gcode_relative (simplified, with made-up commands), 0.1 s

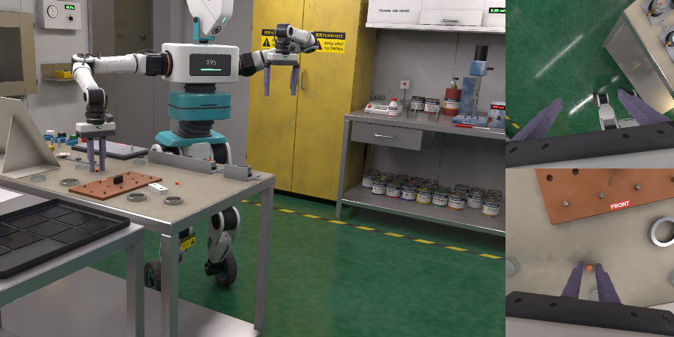R 397 -574 16, 0 0 -100, 16 -99 0, 28. L 382 219 272, 0 0 -100, 0 -100 0, 128. Base. Camera 2217 -1032 512, -82 51 -25, 51 86 5

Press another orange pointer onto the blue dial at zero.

T1 G91 G1 X0.1 Y0.4 Z-0.1 A0.0 B0.0 C0.0 S0.0
